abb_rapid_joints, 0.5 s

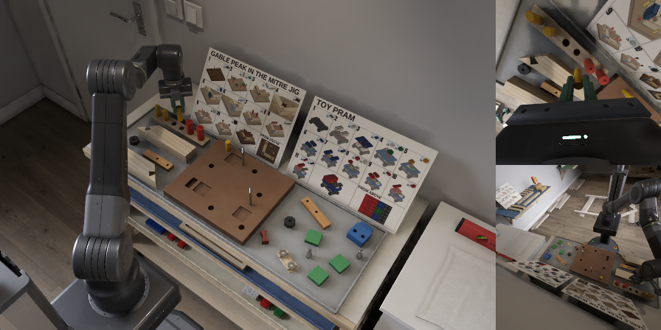R joints -33 55 53 0 72 -12, 646 300 151, 0 0 -100, 70 -71 0, 17. Torso joints 470. Base. Camera -173 -611 1226, 53 39 -75, 59 -80 0
MoveAbsJ [-32.7,55.4,52.7,0.0,71.6,-12.0], vmax, fine, tool0;
g_MoveTo 17.5;
Set_torso [470.1];
Set_base [0.0,0.0,0.0];

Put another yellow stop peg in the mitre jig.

MoveAbsJ [-25.2,45.8,70.7,-0.1,63.4,-19.5], vmax, fine, tool0;
g_MoveTo 0.0;
Set_base [0.0,-0.1,0.0];
